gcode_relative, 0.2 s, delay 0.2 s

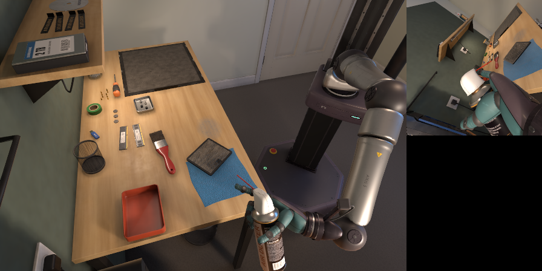R 770 -110 947, 79 -61 10, -60 -79 -10, 80, tips 14 -8 123, 40 127 111, 5 47 113, -11 42 111, -26 46 105. Camera 1052 -80 1520, -60 -33 -73, -49 87 0

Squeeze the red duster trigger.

G91 G1 X3.3 Y-43.5 Z3.4 A-5.9 B3.9 C3.6 S65.3
